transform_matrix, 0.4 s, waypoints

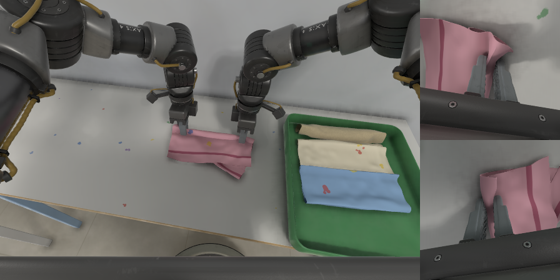R 509 -105 27, -13 3 -99, -98 16 14, 11. L 541 87 27, -14 3 -99, 98 -17 -14, 12. Base. Head 0 55. Camera 122 0 565, 57 0 -82, 0 -100 0
right matrix: -0.164 -0.977 -0.134 0.509 -0.986 0.162 0.026 -0.105 -0.003 0.137 -0.991 0.027; gripper: 0.011
left matrix: 0.168 0.976 -0.139 0.541 0.986 -0.166 0.026 0.087 0.002 -0.141 -0.990 0.027; gripper: 0.012
base: 0.000 0.000 0.000
head: 0.001 0.961

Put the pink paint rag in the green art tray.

right matrix: -0.164 -0.977 -0.134 0.511 -0.986 0.162 0.026 -0.105 -0.004 0.136 -0.991 0.027; gripper: 0.026
left matrix: 0.168 0.976 -0.138 0.544 0.986 -0.166 0.026 0.087 0.002 -0.141 -0.990 0.027; gripper: 0.027
